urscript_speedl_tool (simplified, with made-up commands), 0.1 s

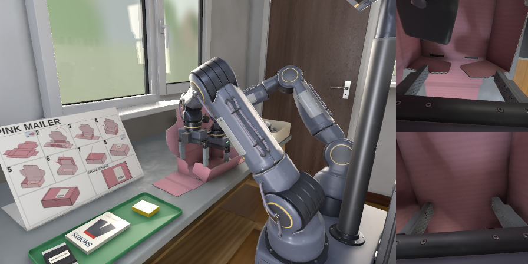R 84 432 1024, 0 100 0, -73 0 68, 98. L -14 365 890, 3 100 -2, 75 -4 -66, 110. Base. Camera 447, 0 28 96, 100 -1 0

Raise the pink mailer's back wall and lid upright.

right: speedl(in_tool([0.000, 0.000, 0.000, 0.00, 0.00, 0.00]), a=5)
right: rq_move(28)
left: speedl(in_tool([0.017, -0.020, 0.008, 0.06, -0.02, -0.03]), a=5)
left: rq_move(37)
set_base([0.000, 0.000, 0.00])
